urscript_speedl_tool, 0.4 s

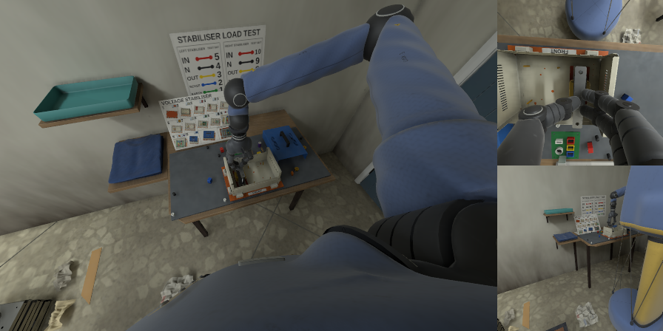R -45 641 492, -3 100 -2, -96 -3 -28, 0, tips 0 -11 175, 15 11 177, -15 11 177. Base. Head -17 53. Camera 1579, 0 80 60, 100 0 0

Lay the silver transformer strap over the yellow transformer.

speedl(in_tool([-0.001, 0.001, 0.030, 0.02, -0.01, -0.02]), a=5)
rq_move(255)
set_thumb([0.000, 0.000, 0.000])
set_index([0.000, 0.000, 0.000])
set_middle([0.000, 0.000, 0.000])
set_base([0.000, 0.000, 0.000])
set_head([0.00, 0.00])
